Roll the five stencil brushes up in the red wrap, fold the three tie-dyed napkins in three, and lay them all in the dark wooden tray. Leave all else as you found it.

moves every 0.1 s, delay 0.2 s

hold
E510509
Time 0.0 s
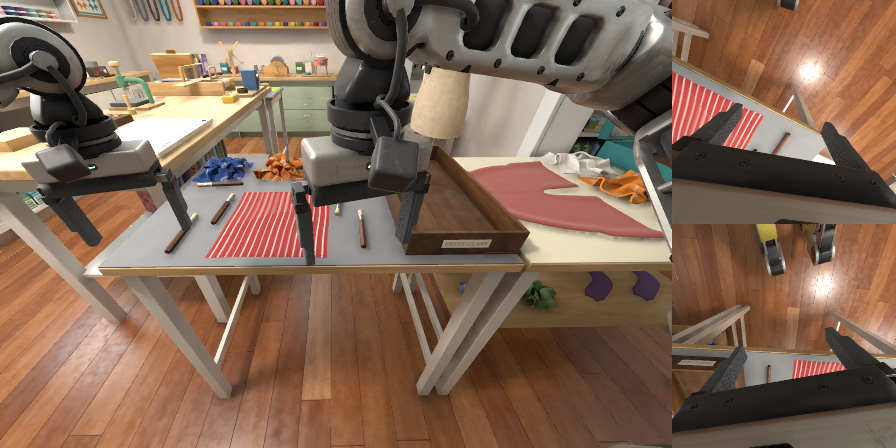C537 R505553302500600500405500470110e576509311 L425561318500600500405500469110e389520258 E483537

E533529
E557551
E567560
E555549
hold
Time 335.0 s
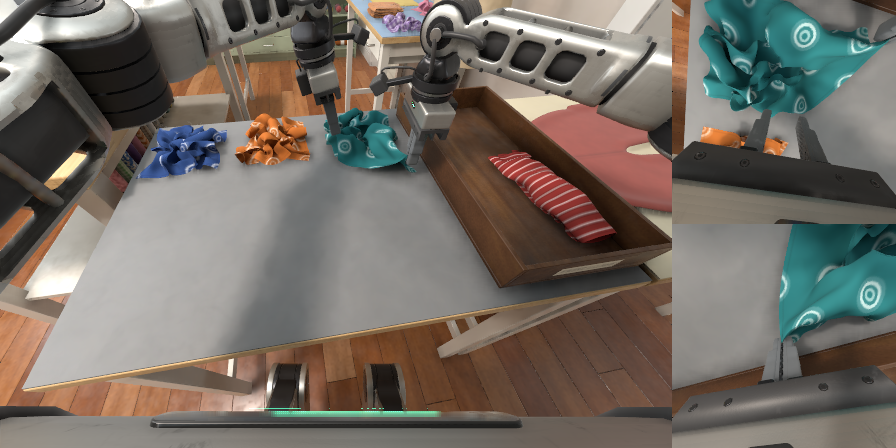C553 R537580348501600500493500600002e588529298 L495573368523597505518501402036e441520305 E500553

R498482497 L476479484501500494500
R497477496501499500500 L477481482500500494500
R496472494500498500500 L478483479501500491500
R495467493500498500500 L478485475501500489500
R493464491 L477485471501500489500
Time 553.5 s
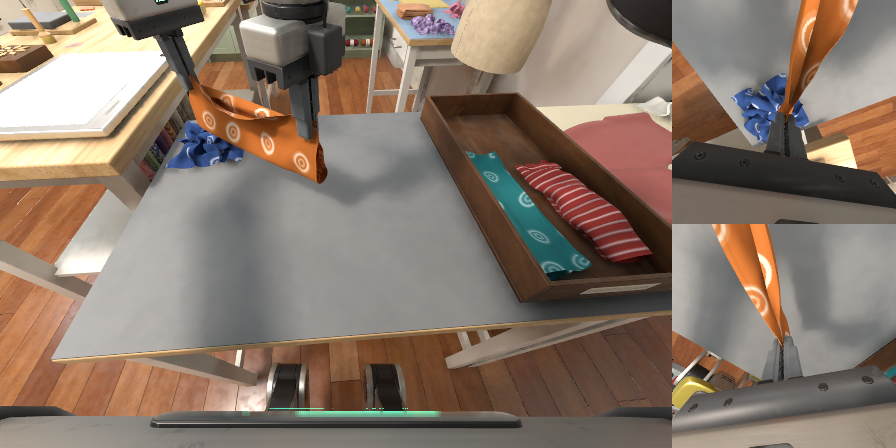C553 R489551324500600500555500583003e557504301 L434551361500600500445500417003e410506293 E500553

B500500431
B500500427
L500500500 B500500424
R501500500 B500500422
B500500422
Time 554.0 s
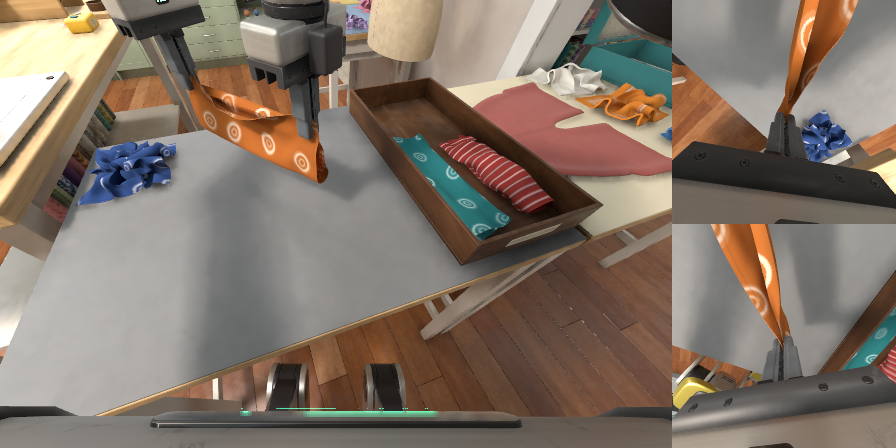C553 R489550324500600500556500583003e557504301 L434551361500600500445500417003e410506293 E500553

B500500422
B500500424
B500500427
B500500431
B500500436
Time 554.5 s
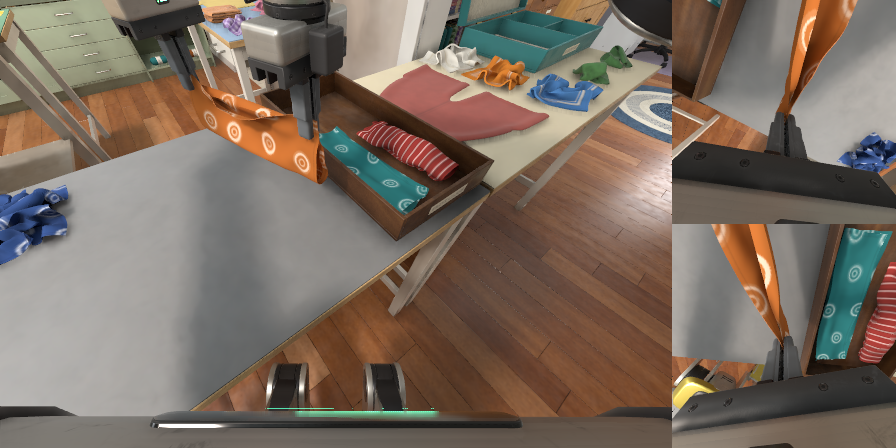C553 R489551324500600500556500583003e557504301 L434551361500600500445500417003e410506293 E500553

R499500500 B500500443
B500500450
B500500458
L499500500 B500500467
B500500476
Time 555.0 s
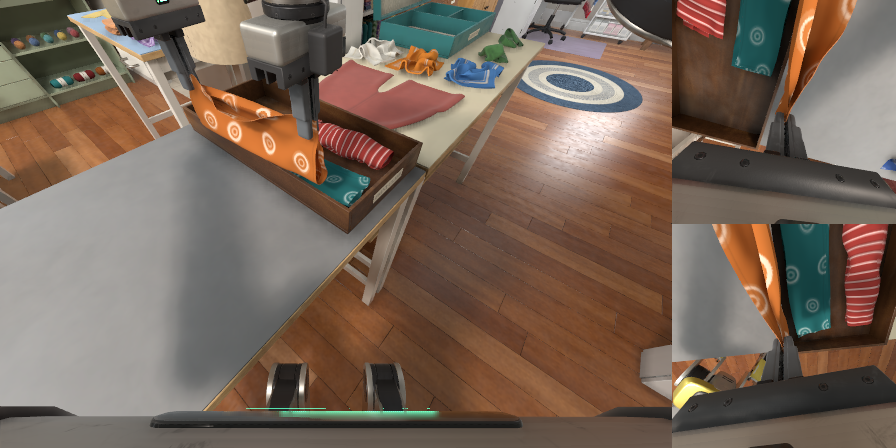C553 R489551324500600500556500583003e557504301 L434551361500600500445500417003e410506293 E500553

B500500485
R499500500 L499500499
hold
hold
hold
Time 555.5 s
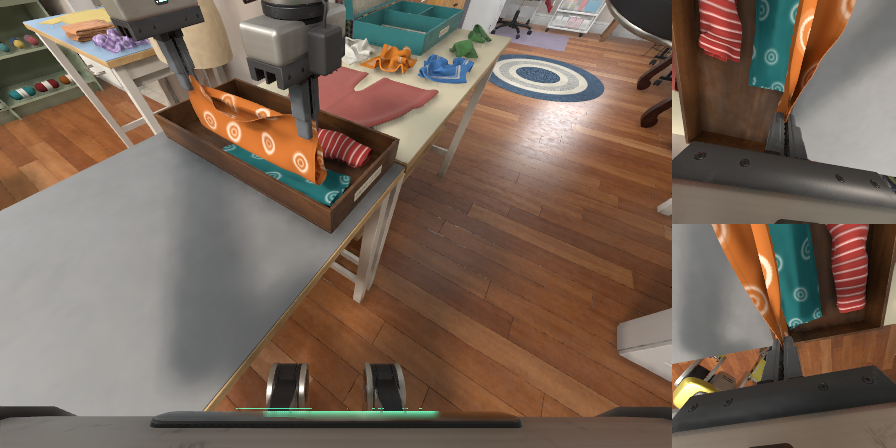C553 R489551324500600500556500583003e557504302 L434551361500600501445500417003e410506293 E500553

hold
hold
hold
hold
hold
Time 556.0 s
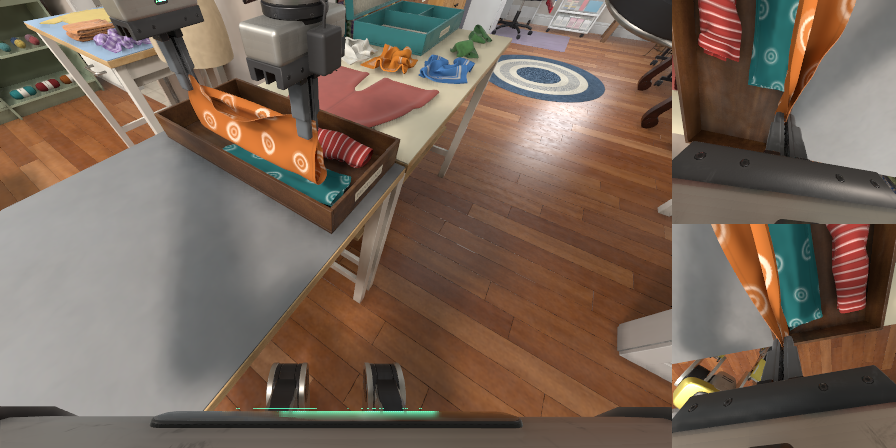C553 R489551324500600500556500583003e557504302 L434551361500600501445501417003e410506293 E500553

hold
hold
hold
R501504499 L501504499
R503509498 L503509498
R504512498 L503512497
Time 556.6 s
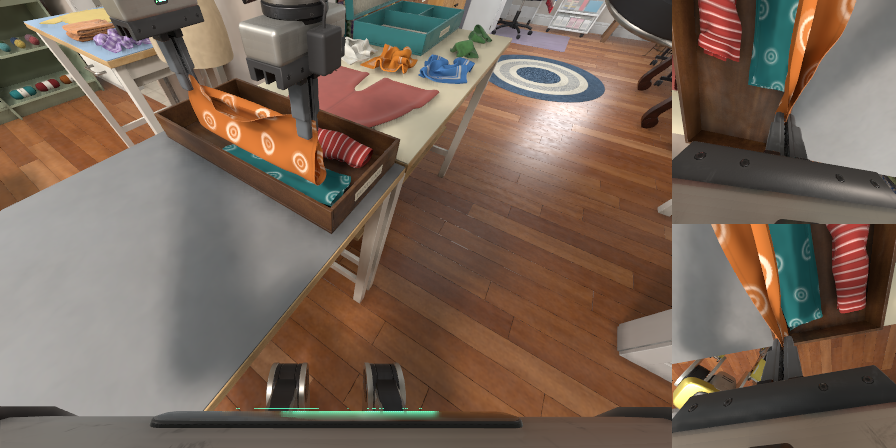C553 R489551324500600500556500583003e557504302 L434551361500600501445501417003e409507293 E500553

R504513498 L503513498
R503513498 L503513498
R503513498 L503514498
R502513499 L501513499
R501513500 L500512500499500500500
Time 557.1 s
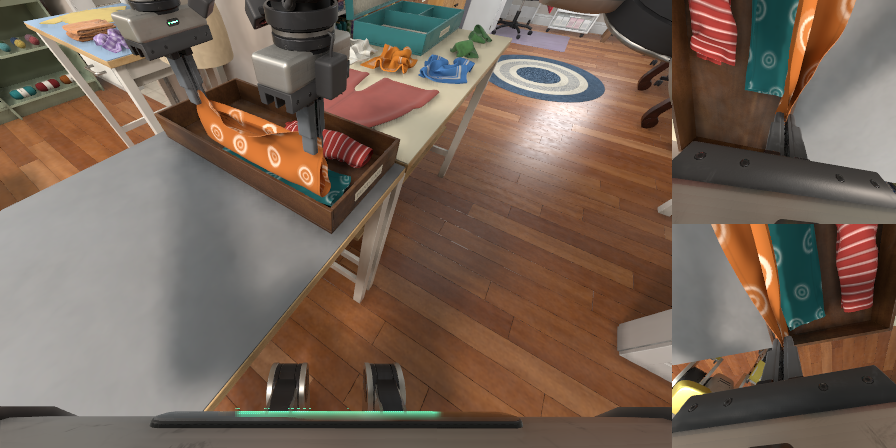C553 R491558323500600500556500583003e560508303 L436558359500600501445501417003e407509293 E500553

R500512501500499500500 L500512501
R500512501 L501512501
R500511501 L501511500
R501510501 L500510501
R502509502 L501510502
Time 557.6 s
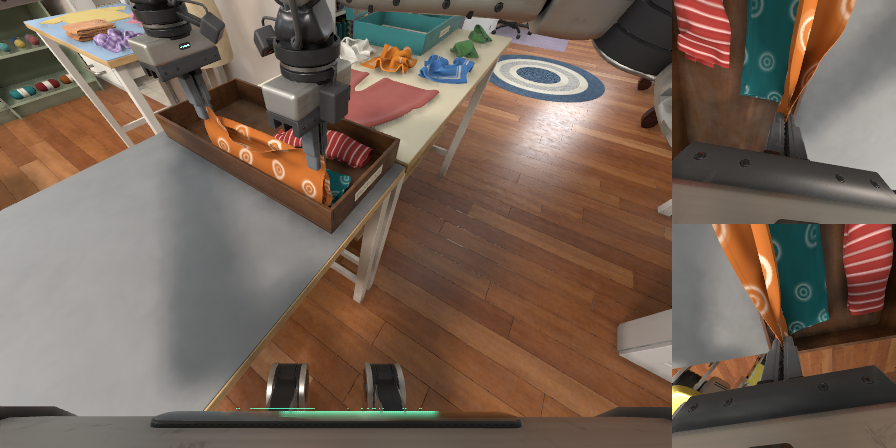C553 R491565323500600500555500584003e561511303 L436564359500600500445500417003e407512294 E500553

R502509503 L502509503
R503509504 L503508505
R504508506 L504508506
R504508507 L505509506
R505509507 L505509507
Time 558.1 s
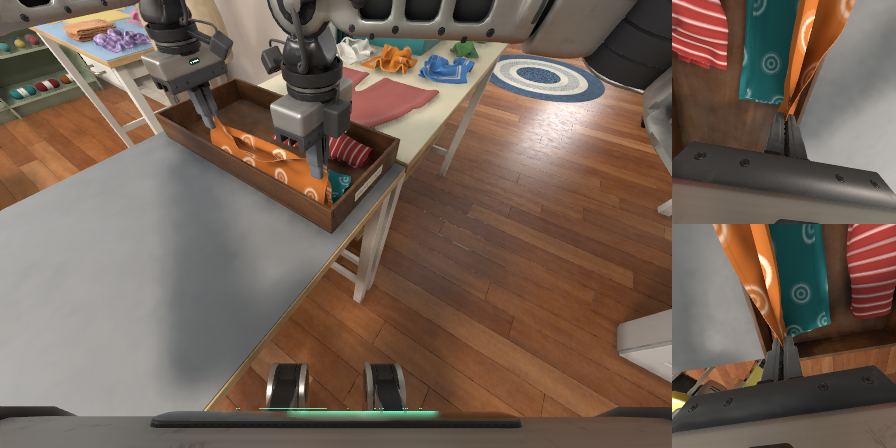C553 R492570325500600500555500584003e562514304 L437570361500600500445500417003e409515295 E500553

R506509508 L505509508
R506509509 L506509509
R506509509 L506509509
R506509509 L506508509
R505509508 L506509508
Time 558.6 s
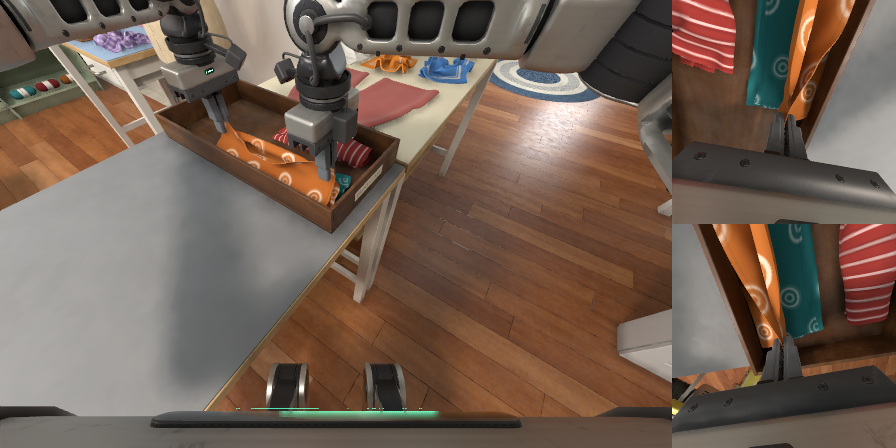C553 R495575329500600500555500584003e563517304 L440575366500600500445500417003e415518299 E500553

R505508508 L506509508
R505508508 L505508508
R505509507 L505508507
R505508507 L504508507
R504507506 L504508506
